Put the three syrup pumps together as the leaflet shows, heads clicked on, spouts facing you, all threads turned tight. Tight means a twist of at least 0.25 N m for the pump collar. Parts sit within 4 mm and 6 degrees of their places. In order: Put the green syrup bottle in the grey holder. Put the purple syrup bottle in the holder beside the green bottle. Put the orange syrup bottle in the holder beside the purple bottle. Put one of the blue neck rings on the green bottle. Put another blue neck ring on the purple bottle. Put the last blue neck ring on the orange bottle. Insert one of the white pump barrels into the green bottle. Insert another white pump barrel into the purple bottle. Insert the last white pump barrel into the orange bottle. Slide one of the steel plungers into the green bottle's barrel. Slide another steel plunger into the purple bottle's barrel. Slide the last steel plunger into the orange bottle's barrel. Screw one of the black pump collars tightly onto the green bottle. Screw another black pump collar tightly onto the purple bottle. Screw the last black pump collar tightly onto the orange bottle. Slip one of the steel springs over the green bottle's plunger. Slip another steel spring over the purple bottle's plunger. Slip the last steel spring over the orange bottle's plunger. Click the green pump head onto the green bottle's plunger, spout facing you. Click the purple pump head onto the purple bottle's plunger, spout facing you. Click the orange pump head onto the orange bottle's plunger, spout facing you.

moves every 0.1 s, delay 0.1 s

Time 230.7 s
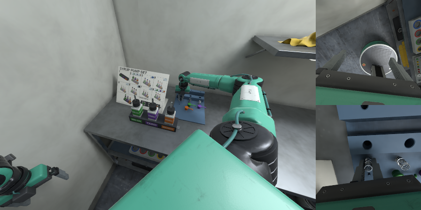C545 R547652422500600500599500486018e603570351 L393629267500600500577500564110e354593183 E460544

R498482495
R494470486
R489463476
R484456467
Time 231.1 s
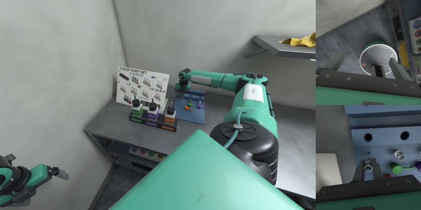C545 R545643418500600500599500486018e605568350 L393629266500600500577500563110e354593183 E460544

R479453462
R473451462
R467453466
R459456471499501500500e485499513
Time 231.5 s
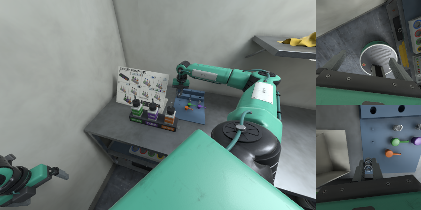C545 R536624404500600501599500486018e610563347 L393629267500600500577500564110e354593183 E460544

R453460476e475502520
R448463478e468504524
R447467479
R445469478
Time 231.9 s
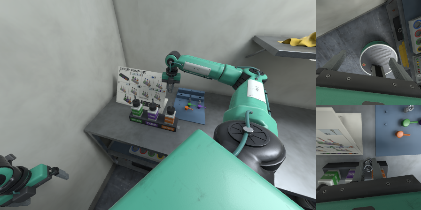C545 R516607394500600500599500485018e602563353 L393629267500600500577500564110e355593183 E460544

R444472477
R444474476
R443475475500500500500
R443478475e447488519
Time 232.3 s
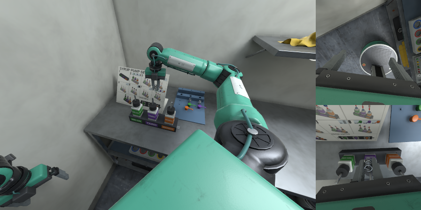C545 R492596385500600500599500485018e583564364 L393629267500600500577500564110e355593183 E460544

R443481475e448475516
R448486477e452477512
R456493480e457489507
R471503486e471499505
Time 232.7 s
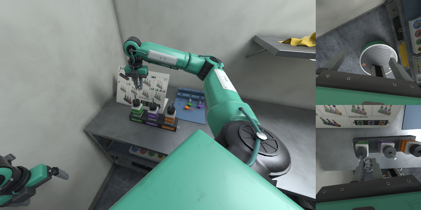C545 R469589375501600500599499485018e562557370 L393629266500600500577500563110e355593183 E460544

R486510493e485503502
R497508497
R501502499
hold
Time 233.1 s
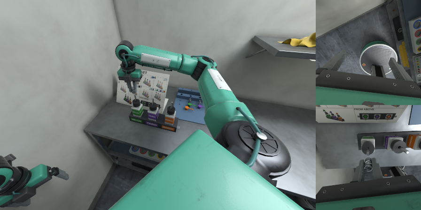C545 R463592372501600500599499485018e554557371 L393629266500600500577500563110e355593183 E460544

hold
hold
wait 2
R502500499
hold
